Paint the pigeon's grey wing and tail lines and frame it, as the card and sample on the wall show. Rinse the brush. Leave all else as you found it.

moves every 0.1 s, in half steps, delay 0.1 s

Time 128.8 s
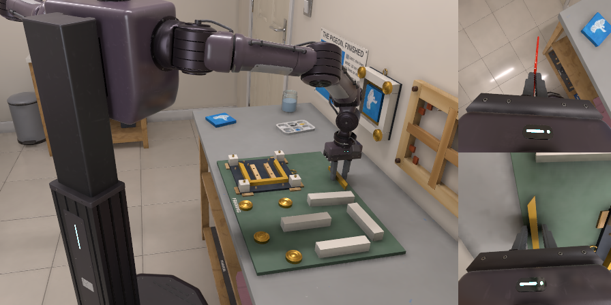C529 R593681535500600500402500481030e555570485 L408638635516591539592500462004e329552586

hold
hold
hold
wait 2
R491472502502504499500e505480496
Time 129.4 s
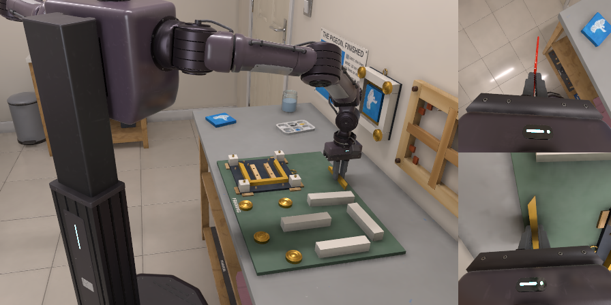C529 R593681535500600499402500481013e555570485 L408638635516591539592500462004e329552586

R476450508502514499500e506470481
R441456522501538502500e504484482
R406472535500560503500
R391478544500570500500
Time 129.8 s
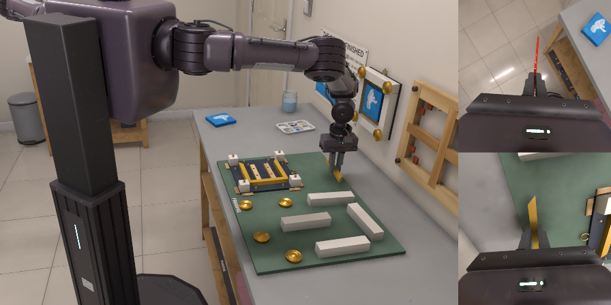C529 R586674538500600500400500496013e556566481 L408638635516591539592500462004e329552586

R389482545500572500500
R389482545500572500500
R388484544501574502500
R388486544501574502500e494512542
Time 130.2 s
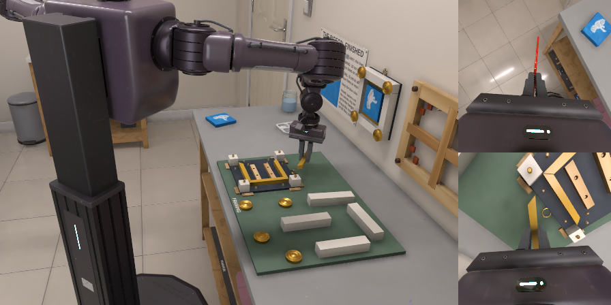C529 R559669549501600500416500554013e555568483 L408638635516591539592500462004e329552586

R388490544498574501500e491512554
R392494546500574500500
R397498542500570500500
R418498531501554502500
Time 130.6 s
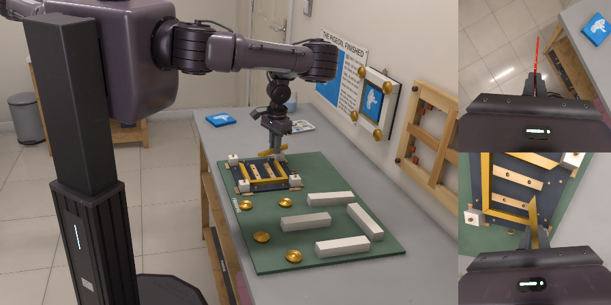C529 R535668559501600500457500590013e552572495 L408638635516591539592500462004e329552586

R443498520501538502500
R472500509501520502500
R493500500500506500500
hold
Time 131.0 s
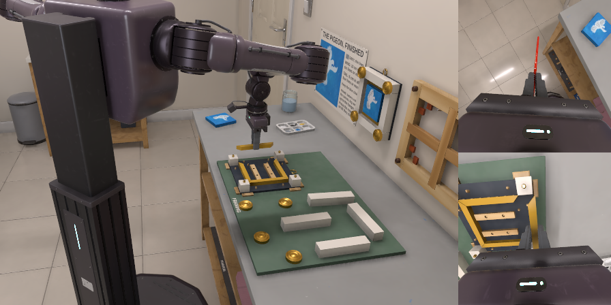C529 R524668564500600500479500598013e551574499 L408638635516591539592500462004e329552586

hold
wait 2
R502500496
hold
hold
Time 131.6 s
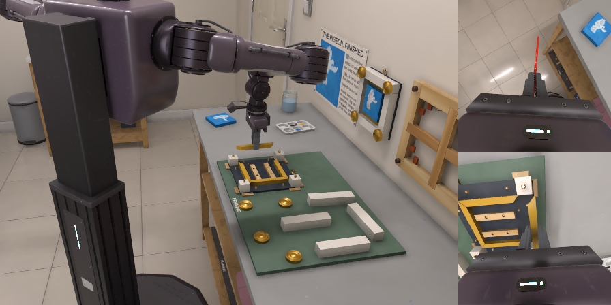C529 R524668564500600500480500598013e551574499 L408638635516591539592500462004e329552586

hold
R500514497
R499530496500502500500
R501536484
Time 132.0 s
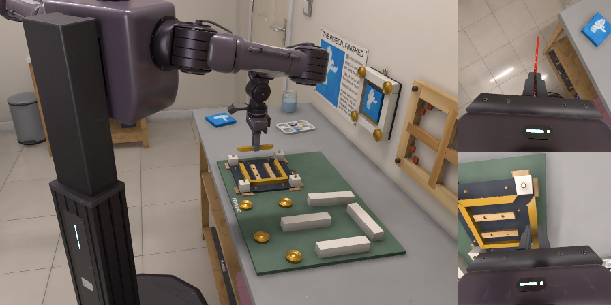C529 R524671563500600500480500598013e550576500 L408638635516591539592500462004e329552586

R504536472
R505524466
R506508468
R505500474
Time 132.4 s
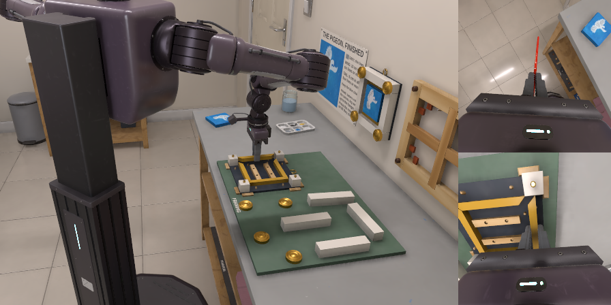C529 R525676557500600500480500598013e551578495 L408638635516591539592500462004e329552586

R504500479
R502502489
R501504494
R500506497
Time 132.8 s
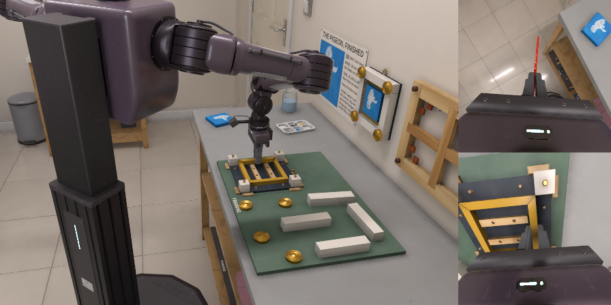C529 R526677555500600500481500598013e552578492 L408638635516591539592500462004e329552586

R500508497
R500508497
R498508497
R499506498
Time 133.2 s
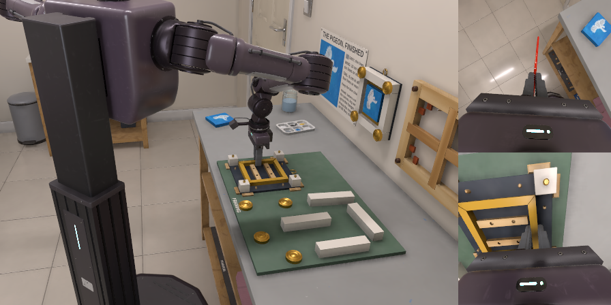C529 R526679555500600500480500598013e552578492 L408638635516591539592500462004e329552586

hold
R499502496500500500500
hold
R499500496500500500511
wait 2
